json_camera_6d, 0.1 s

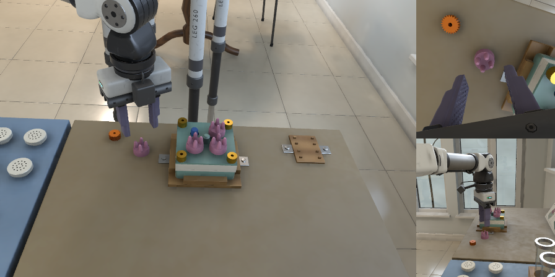R -127 -26 614, -7 72 69, 85 -31 41, 44. Base. Camera 489, 8 -72 -69
{"arm": {"position": [-0.127, -0.026, 0.614], "rotation": [-0.514, -0.623, 0.590, 0.855, -0.314, 0.413], "gripper": 0.044}, "base": [0.000, 0.000, 0.000]}

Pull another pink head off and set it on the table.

{"arm": {"position": [-0.107, -0.042, 0.590], "rotation": [-0.096, -0.699, 0.708, 0.992, -0.012, 0.122], "gripper": 0.044}, "base": [0.000, 0.000, 0.000]}
